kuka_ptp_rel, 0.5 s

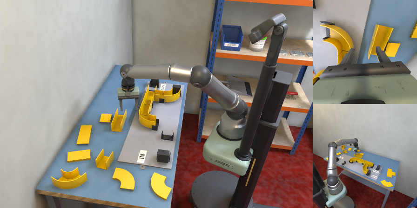R joints -62 43 -56 79 36 77 56, 552 280 113, 0 0 -100, 78 63 0, 68. Torso joints 398. Base. Camera -139 1255 980, 39 -72 -58, -87 -49 3

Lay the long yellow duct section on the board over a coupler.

PTP_REL {A1 6.07, A2 9.13, A3 1.33, A4 -12.14, A5 5.30, A6 3.10, A7 15.95}
